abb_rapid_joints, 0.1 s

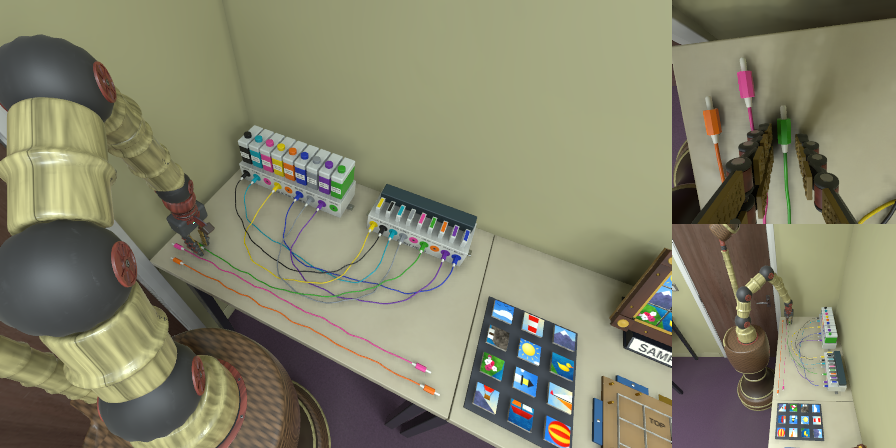R joints -43 17 42 99 12 19 -55, 383 351 844, 0 10 -100, 100 -8 -1, 24. Torso joints 264. Base. Camera 60 -253 1708, 54 25 -80, 44 -90 2
MoveAbsJ [-42.6,16.8,42.0,98.8,12.5,18.7,-54.5], vmax, fine, tool0;
g_MoveTo 24.2;
Set_torso [263.7];
Set_base [0.0,0.0,0.0];

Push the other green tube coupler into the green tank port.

MoveAbsJ [-42.6,16.9,41.9,98.7,12.3,18.9,-54.2], vmax, fine, tool0;
Set_base [0.1,0.0,0.0];
